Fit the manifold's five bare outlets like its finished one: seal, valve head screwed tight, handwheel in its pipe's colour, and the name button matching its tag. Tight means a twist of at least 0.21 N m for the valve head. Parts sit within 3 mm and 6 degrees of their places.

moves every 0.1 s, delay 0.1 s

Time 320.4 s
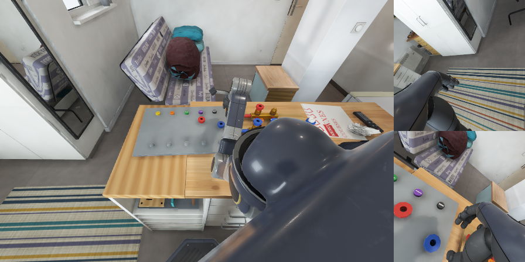C548 R534630405500600499504501600051t514514624i524579625m507580625r490540566l478539560e525623317 L373621242500600500570500429096t515512623i521394624m504394625r487393622l472396602e414605158 E455548

R452509513501495500500
R455510512501495500500
R461511509500496501500
R469512507500498501500
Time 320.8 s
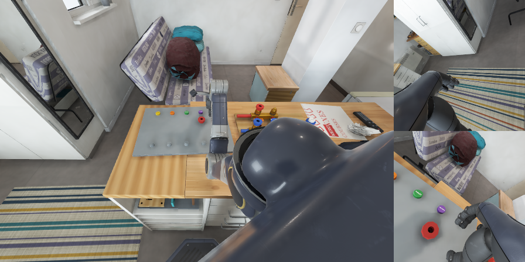C548 R514635411500600499497501600051t515514624i524579625m507580625r490540566l478539560e519622318 L373621242500600500570500429096t515512623i521394624m504394625r487393622l472396602e415605157 E455548

R480512505
R489511502
R495507500
hold
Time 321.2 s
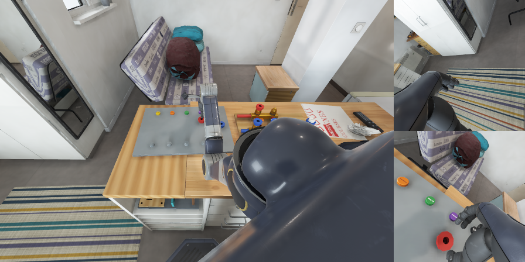C548 R507640412500600499497501600051t515514624i524579625m507580625r490540566l478539560e518622317 L373621242500600500570500429096t515512623i521394624m504394625r487393622l472396602e415605157 E455548

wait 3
R502500500
hold
R502499500
hold
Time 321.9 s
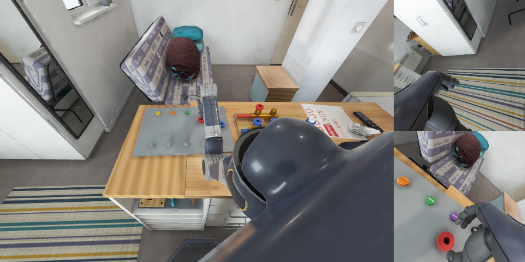C548 R508640412500600500497500600051t515514624i524579625m507580625r490540566l478539560e518622317 L373621242500600500570500429096t515512623i521394624m504394625r487393622l472396602e415605157 E455548

hold
hold
R500508499
R500516499501499500500
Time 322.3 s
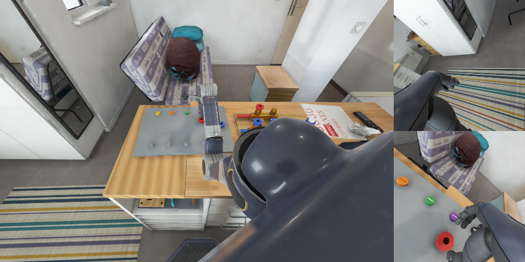C548 R508641413500600500497500600051t515514624i524579625m507580625r490540566l478539560e518622317 L373621242500600500570500429096t515512623i521394624m504394625r487393622l472396602e414605157 E455548

R500519499
R501517500
R501516499
R501514499t500504500i500496500m500496500
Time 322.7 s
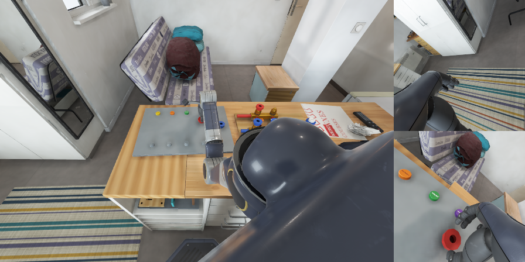C548 R508649413500600500496500600051t515514624i524579625m507580625r490540566l478539560e519624314 L373621242500600500570500429096t515512623i521394624m504394625r487393622l472396602e414605157 E455548

R500509499t500511500i500489500m500489500
R500505499t501505500i500498500m500498500r500500499l500500499
R501503499i500498500m500498500r501500500
R501501499500499500500t501500500i500498500m500498500
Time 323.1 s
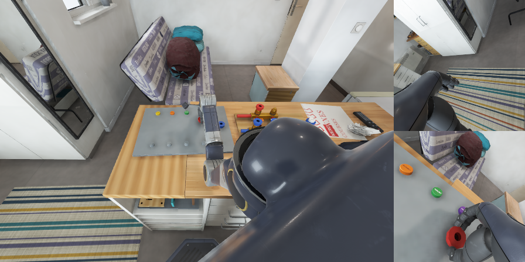C548 R508652413500600500496500600040t515520624i524574625m507575625r490540566l478539559e519625313 L373621242500600500570500429096t515512623i521394624m504394625r487393622l472396602e414605157 E455548

Rt500507499i499493499m500494499r500500499l501501499
R501499500500501500500t501514498i499491499m500492498r499500497l501501497
Rt501517496i499492498m499492497
Rr500500497
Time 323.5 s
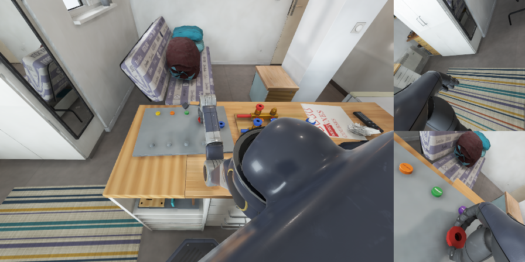C548 R508653413500600500496500600034t515522624i524570625m506571625r490540563l479540557e519624313 L373621242500600500570500429096t515512623i521394624m504394625r487393622l472396602e414605157 E455548

Rt501517496i499491498m500491497r500500497l500500498
Rm500491498l500500498
R501498499t501516497r500500497l500501498
R501493499
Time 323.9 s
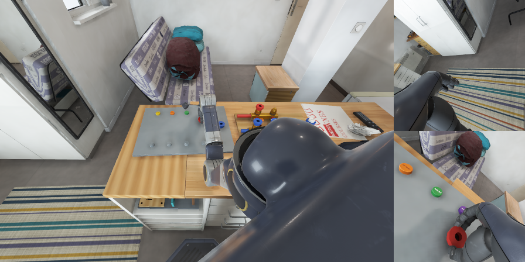C548 R508652413500600500496500600033t515522624i524570625m506571625r490540560l479540554e519624313 L373621242500600500570500429096t515512623i521394624m504394625r487393622l472396602e414605157 E455548

R502486499r500501497l500501498
R511478500
R523473501500501500500
R535474501500503500500t502517496r500501498l500501498
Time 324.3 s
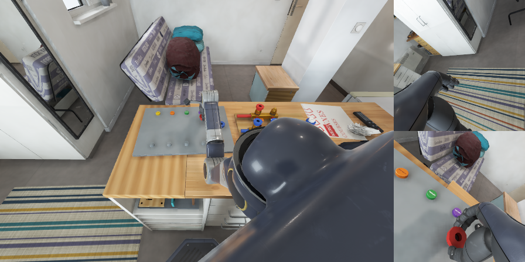C548 R513644413500600500497500600033t515522624i524569625m506571625r490541558l478541553e520623315 L373621242500600500570500429096t515512623i521394624m504394625r487393622l472396602e415605157 E455548

R545477502500505500500
R550480502500505500500
R551483502500505500500r499502499e517493512
R551484502500506500500
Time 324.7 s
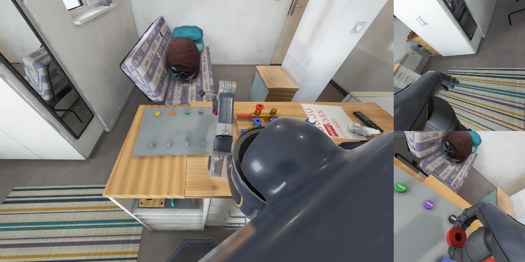C548 R533635414500600501504499600033t515522624i524569625m506571625r490542556l478542551e525620320 L373621242500600500570500429096t515512623i521394624m504394625r487393622l472396602e414605157 E455548

R552485502499506500500
R552485502500505500500
R551486502500505499500
R551486502500506499500
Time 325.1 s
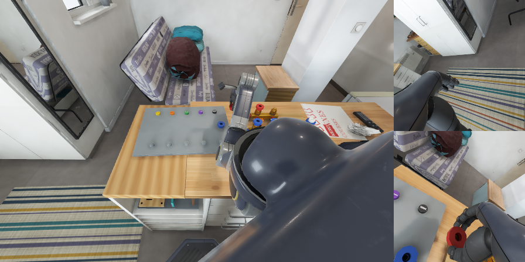C548 R556629415500600500513500599033t515522624i524569625m506571625r489543556l478542551e533616326 L373621242500600500570500429096t515512623i521394624m504394625r487393622l472396602e414605157 E455548

R552485502500506500500
R552485502500506500500
R551485502501506500500
R551485501501506499500
